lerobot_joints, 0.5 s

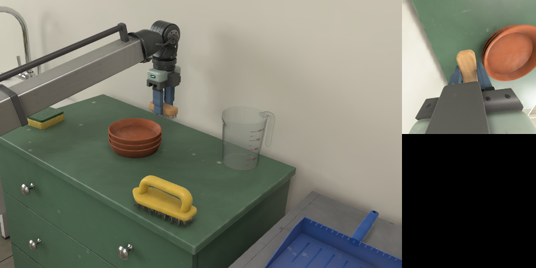R joints -38 104 297 324 0 -103 81, 913 666 94, 0 0 -100, -69 -73 0, 35. Camera 847 -559 591, 13 89 -43, 99 -12 6
{"j1.pos": -37.7, "j2.pos": 103.5, "j3.pos": 297.0, "j4.pos": 324.4, "j5.pos": -0.3, "j6.pos": -103.5, "j7.pos": 81.2, "grip.pos": 37}

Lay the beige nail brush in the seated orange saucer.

{"j1.pos": -37.2, "j2.pos": 105.6, "j3.pos": 250.9, "j4.pos": 277.7, "j5.pos": -0.1, "j6.pos": -105.3, "j7.pos": 77.2, "grip.pos": 0}
